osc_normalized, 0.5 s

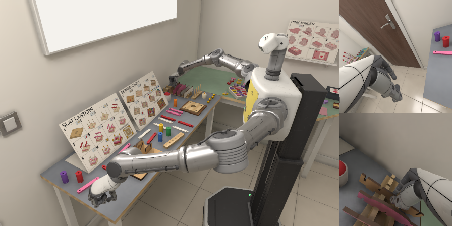R 619 -779 855, -7 3 -100, 93 -37 -8, 0, tips 17 42 133, 18 58 135, 7 47 76, -11 44 68. L 703 547 973, 0 0 -100, -90 -43 0, 6, tips 17 -34 123, 18 -67 124, 7 -47 80, -11 -43 71. Base. Camera 384 1064 1720, 12 -84 -52, -99 -16 2

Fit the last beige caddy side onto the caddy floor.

[-0.001, 0.004, 0.277, 0.000, 0.000, 0.000, 1.00, 0.000, 0.000, 0.000, 0.000, 0.000, 0.000, 0.000, 0.001, -0.029, 0.000, 0.008, -0.032, 0.000, 0.000, 0.000, 0.000, 0.000, 0.000, 0.88, 0.000, 0.000, 0.000, 0.000, 0.000, 0.000, 0.000, 0.000, 0.000, 0.000, 0.000, 0.000, 0.000, 0.000, 0.000]
